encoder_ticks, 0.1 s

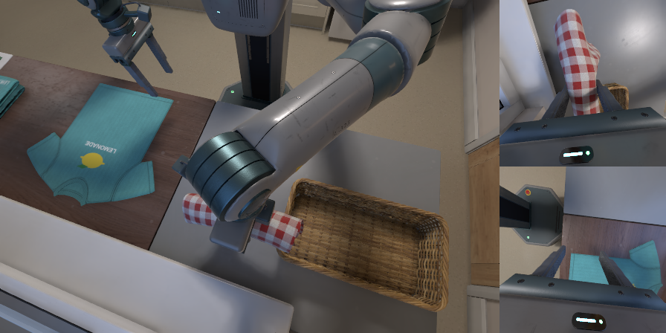R joints 128 39 -116 131 -66 64 -8, 439 -137 919, 1 14 -99, 100 -2 0, 84. L joints 110 27 -105 60 108 -94 -60, 753 260 962, 0 0 -100, -100 1 0, 61. Torso joints 546. Base. Camera 818 319 1437, -34 -19 -92, -32 94 -7
3509,2496,730,3538,1293,2780,1957,84,3303,2355,849,2729,3279,979,1370,61,546,0,0,2048

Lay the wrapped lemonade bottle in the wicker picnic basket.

3509,2496,730,3539,1292,2780,1957,84,3309,2424,838,2731,3266,972,1306,51,546,0,0,2048
